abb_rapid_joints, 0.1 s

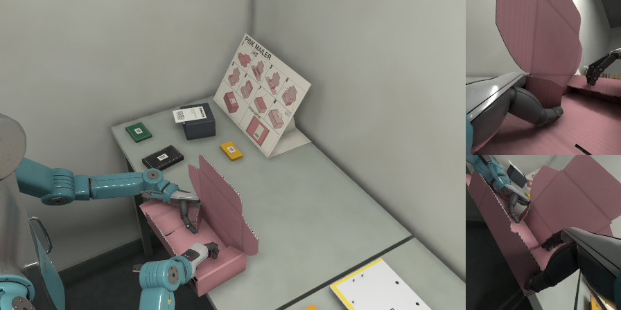R joints 32 34 -46 123 17 -67 30, 474 -95 55, 22 7 -97, 85 47 23, 80, tips 16 1 125, 21 94 126, 4 98 125. L joints 33 17 -25 63 111 -47 -44, 557 66 8, -4 -86 -51, -86 29 -42, 42, tips 34 -24 123, 20 -85 125, 4 -78 125. Torso joints 294. Base. Camera 224 -707 1037, 37 65 -66, 87 -49 0
T_ROB_R: MoveAbsJ [32.5,34.2,-46.2,123.2,17.2,-67.3,30.5], vmax, fine, tool0;
T_ROB_R: g_MoveTo 80.1;
T_ROB_R: Set_thumb [16.3,0.9,124.9];
T_ROB_R: Set_index [21.0,94.1,125.8];
T_ROB_R: Set_middle [4.4,97.9,125.3];
T_ROB_L: MoveAbsJ [33.2,17.2,-24.8,62.6,111.1,-47.3,-44.3], vmax, fine, tool0;
T_ROB_L: g_MoveTo 42.0;
T_ROB_L: Set_thumb [33.9,-24.3,122.6];
T_ROB_L: Set_index [19.6,-84.7,125.4];
T_ROB_L: Set_middle [4.3,-77.9,125.1];
Set_torso [294.4];
Set_base [0.0,0.0,0.0];

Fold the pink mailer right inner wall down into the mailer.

T_ROB_R: MoveAbsJ [35.6,39.0,-47.6,121.7,28.4,-63.1,21.2], vmax, fine, tool0;
T_ROB_R: g_MoveTo 67.3;
T_ROB_R: Set_thumb [15.3,9.9,124.9];
T_ROB_R: Set_index [21.0,88.1,125.8];
T_ROB_R: Set_middle [4.4,91.8,125.3];
T_ROB_L: MoveAbsJ [32.7,16.7,-24.5,61.2,111.0,-47.7,-47.1], vmax, fine, tool0;
T_ROB_L: g_MoveTo 50.8;
T_ROB_L: Set_thumb [15.2,-12.7,124.7];
T_ROB_L: Set_index [20.8,-79.7,125.5];
T_ROB_L: Set_middle [4.3,-77.2,125.1];
Set_base [-0.1,-0.1,0.0];
